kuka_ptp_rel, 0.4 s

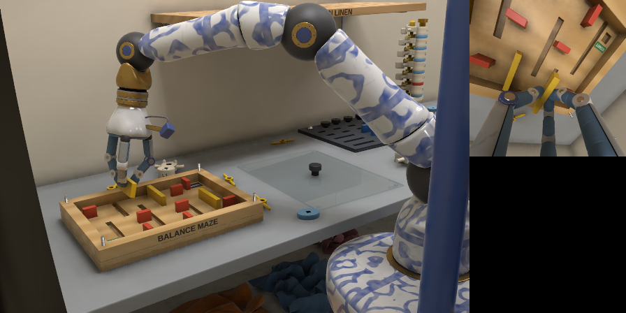R joints -44 37 -2 65 12 72 -50, 462 429 79, -4 20 -98, 3 98 20, 4, tips 0 -15 146, 6 6 144, -5 5 145. Torso joints 374. Base. Camera -449 739 433, 81 -50 -32, -54 -84 -3

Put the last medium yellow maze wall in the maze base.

PTP_REL {A1 -0.18, A2 2.32, A3 0.75, A4 -3.19, A5 0.36, A6 0.99, A7 -0.30}
GRIP(1.6)
